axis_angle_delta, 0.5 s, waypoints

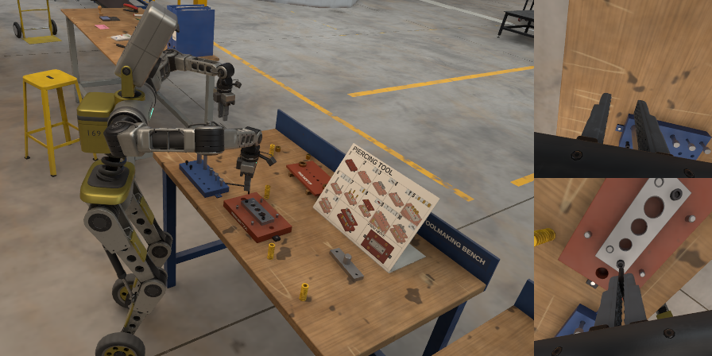R 467 -97 114, 0 0 -100, -21 -98 0, 5. L 375 358 191, 0 0 -100, 50 -86 0, 30. Base. Camera 322 -1542 1032, 13 85 -51, 99 -9 10

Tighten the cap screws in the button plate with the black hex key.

right position: 2.3 -4.0 1.9; rotation: 0.00 0.01 1.00 45.2; gripper: 0.0
left position: 0.0 0.0 0.0
base: 0.0 0.0 0.0
